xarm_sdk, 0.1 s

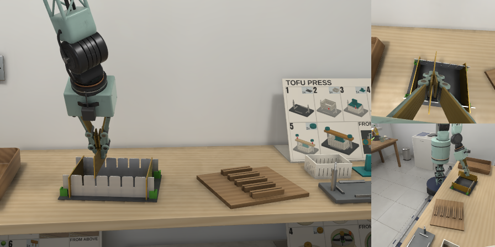R 107 -794 115, 35 -32 -88, -67 -74 0, 2. Base. Camera -1032 -111 553, 72 -64 -26, -66 -75 2
arm.set_servo_cartesian([106.9, -794.1, 115.3, 179.8, -28.3, -41.8])
arm.set_gripper_position(11)
base.move(0.0, 0.0, 0.0)

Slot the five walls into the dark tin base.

arm.set_servo_cartesian([106.9, -794.1, 99.3, 179.4, -28.5, -42.1])
arm.set_gripper_position(0)
